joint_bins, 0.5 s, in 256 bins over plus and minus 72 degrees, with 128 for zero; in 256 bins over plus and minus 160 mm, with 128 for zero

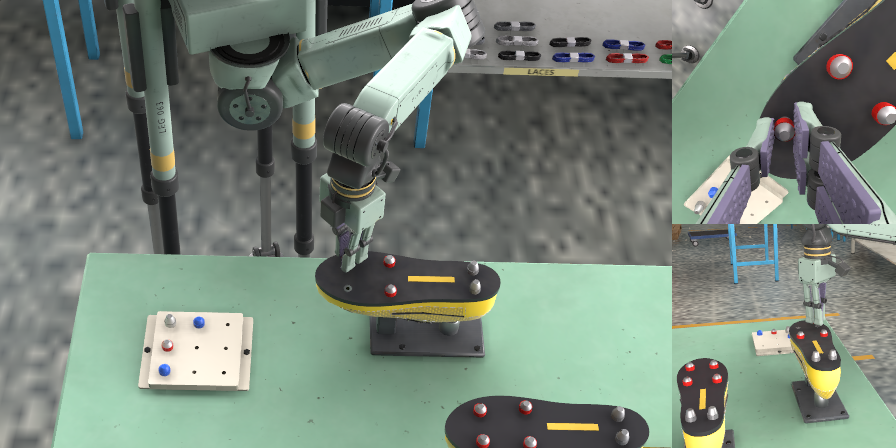R joints -71 117 68 114 56 97 -162, 608 35 164, 0 0 -100, 93 38 0, 15. Torso joints 554. Base. Camera 1589 -390 1460, -61 25 -76, 34 94 4

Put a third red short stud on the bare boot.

130 123 126 129 132 131 145 17 128 128 128 128
